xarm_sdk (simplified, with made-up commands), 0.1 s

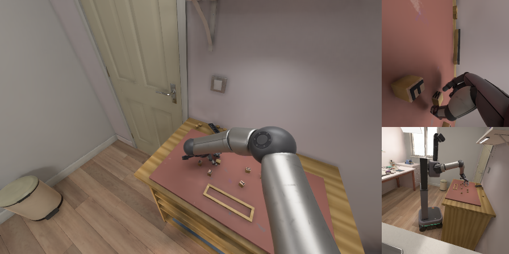R 540 -132 886, -25 -54 -81, 91 -42 0, 24, tips 12 14 105, 12 64 105, 6 36 62, -8 34 55. Base. Head 0 40. Camera 136 -1 1441, 76 0 -64, 0 -100 0
arm.set_servo_cartesian([540.1, -131.7, 886.3, -179.9, 36.2, 64.9])
arm.set_gripper_position(250)
arm.move_thumb(12.3, 14.1, 104.6)
arm.move_index(12.3, 64.3, 105.1)
arm.move_middle(5.6, 36.4, 62.3)
arm.move_ring(-8.5, 34.0, 55.4)
base.move(0.0, 0.0, 0.0)
head.move(0.0, 40.1)

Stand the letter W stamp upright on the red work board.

arm.set_servo_cartesian([540.3, -132.1, 885.4, -179.9, 36.2, 64.9])
arm.set_gripper_position(142)
arm.move_thumb(12.3, 20.1, 104.6)
arm.move_index(12.3, 59.3, 105.1)
arm.move_middle(5.6, 36.4, 62.4)
arm.move_ring(-8.5, 34.1, 54.9)
base.move(-0.1, 0.0, 0.0)
head.move(0.1, 40.1)
